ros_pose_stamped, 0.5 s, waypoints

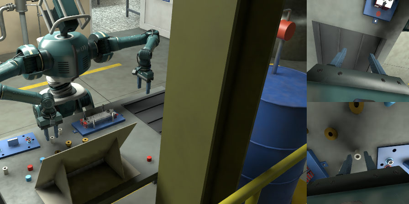R 317 -241 33, 1 0 -100, 0 -100 0, 36. L 360 301 167, -1 0 -100, -100 0 1, 68. Base. Camera 1640 -743 1041, -65 57 -50, 63 77 6
right_pose: {position: {x: 0.3168, y: -0.2412, z: 0.0334}, orientation: {x: 1.000, y: 0.000, z: 0.005, w: 0.000}}
right_gripper: {position: 0.0362}
left_pose: {position: {x: 0.3595, y: 0.3011, z: 0.1667}, orientation: {x: 0.707, y: -0.707, z: -0.002, w: 0.001}}
left_gripper: {position: 0.0675}
base: {forward: 0.0000, left: 0.0000, turn_left: 0.000}

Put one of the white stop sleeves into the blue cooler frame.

right_pose: {position: {x: 0.3169, y: -0.2409, z: 0.0219}, orientation: {x: 1.000, y: 0.000, z: 0.000, w: 0.000}}
left_pose: {position: {x: 0.3595, y: 0.3012, z: 0.1666}, orientation: {x: 0.704, y: -0.710, z: 0.000, w: -0.001}}
base: {forward: -0.0005, left: 0.0001, turn_left: 0.000}
